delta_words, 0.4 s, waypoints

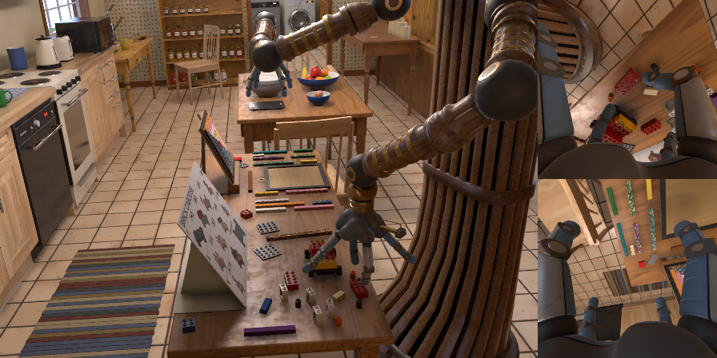R -18 523 2236, 0 100 0, -83 0 -56, 195, tips 0 -110 179, 109 0 179, 0 109 179, -109 0 179. L 209 766 1164, 0 100 0, 10 0 -100, 77, tips 0 48 179, 142 0 161, 0 -48 179, -144 0 160. Base. Camera 1598, -2 39 92, 100 4 0

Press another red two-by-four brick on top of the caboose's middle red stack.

R right 0t500500500i500500500m500500500r500500500 L down 7 tipaway 0 close 1t500500500i504500496m500500500r496500496 B500500500
